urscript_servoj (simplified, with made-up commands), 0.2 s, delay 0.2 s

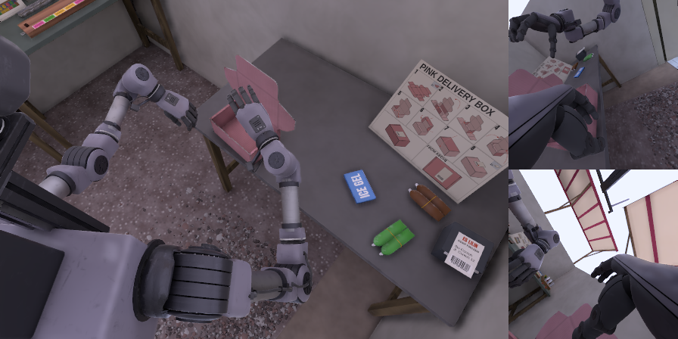R joints 4 28 105 -82 28 97, 556 -213 1116, 82 31 -48, 28 51 82, 89, tips 15 -6 124, 25 99 125, 5 99 125, -15 99 122, -38 95 107. L joints 54 -4 37 -143 97 78, 603 24 954, 4 -6 -100, 29 95 -5, 31, tips 15 -23 124, 23 -70 125, 5 -70 125, -13 -70 122, -33 -71 109. Torso joints 483. Base. Camera -7 -350 1810, 46 10 -88, 10 -99 -6
right: servoj([0.0743, 0.4824, 1.8404, -1.4300, 0.4893, 1.6972])
right: rq_move(17)
right: set_thumb([0.015, -0.006, 0.124])
right: set_index([0.025, 0.099, 0.125])
right: set_middle([0.005, 0.099, 0.125])
right: set_ring([-0.015, 0.099, 0.122])
right: set_little([-0.038, 0.095, 0.107])
left: servoj([0.9413, -0.0717, 0.6524, -2.4930, 1.6994, 1.3677])
left: rq_move(172)
left: set_thumb([0.015, -0.023, 0.124])
left: set_index([0.023, -0.070, 0.125])
left: set_middle([0.005, -0.070, 0.125])
left: set_ring([-0.013, -0.070, 0.122])
left: set_little([-0.033, -0.071, 0.109])
set_torso([0.483])
set_base([0.000, 0.000, 0.0000])

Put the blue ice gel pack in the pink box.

right: servoj([0.0814, 0.4827, 1.8243, -1.3885, 0.4356, 1.6753])
right: rq_move(18)
right: set_ring([-0.015, 0.098, 0.122])
right: set_little([-0.038, 0.097, 0.106])
left: servoj([0.9420, -0.0718, 0.6510, -2.4930, 1.6987, 1.3673])
left: rq_move(170)
left: set_index([0.023, -0.069, 0.125])
left: set_middle([0.005, -0.070, 0.126])
left: set_ring([-0.013, -0.071, 0.122])
set_base([0.000, 0.000, 0.0002])
